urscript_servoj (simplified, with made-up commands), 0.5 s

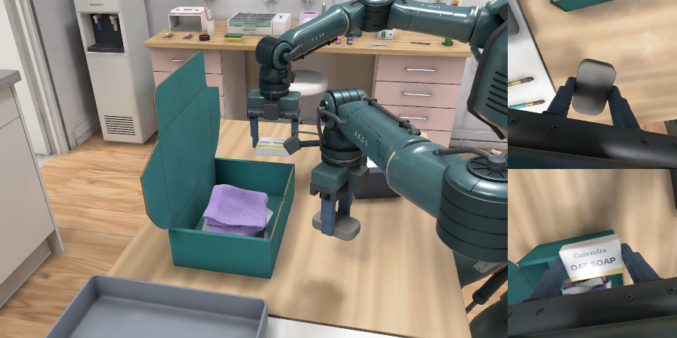R joints 98 12 -105 67 -78 80 -37, 548 -46 938, 0 0 -100, -100 -1 0, 78. L joints 90 56 -93 120 88 -88 40, 389 216 931, 1 1 -100, -42 -91 -1, 47. Torso joints 379. Base. Camera 368 877 1411, 21 -84 -50, -97 -22 -3
right: servoj([1.7105, 0.2045, -1.8403, 1.1767, -1.3537, 1.4032, -0.6490])
right: rq_move(75)
left: servoj([1.5695, 0.9822, -1.6209, 2.1014, 1.5346, -1.5303, 0.6909])
left: rq_move(145)
set_torso([0.379])
set_base([0.000, 0.000, 0.0000])

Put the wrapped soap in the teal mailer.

right: servoj([1.6586, -0.0272, -1.8210, 0.8401, -1.3401, 1.4420, -0.7342])
right: rq_move(83)
left: rq_move(154)
set_base([0.000, 0.000, -0.0001])
